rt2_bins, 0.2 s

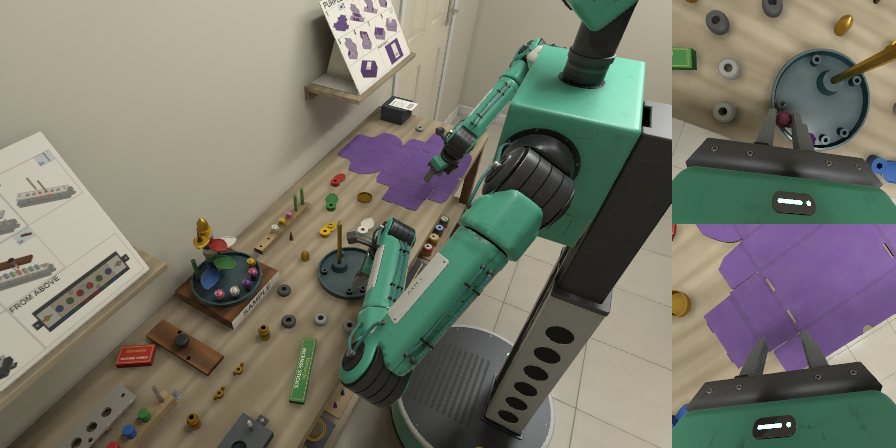R 383 -355 81, 38 -18 -91, -43 -90 0, 50. L 395 204 80, 42 9 -90, 21 -98 -1, 23. Base. Camera 72 889 975, 37 -64 -67, -87 -50 0

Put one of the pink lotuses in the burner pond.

0 128 128 128 128 128 128 139 137 131 124 128 128 128 209 128 128 128
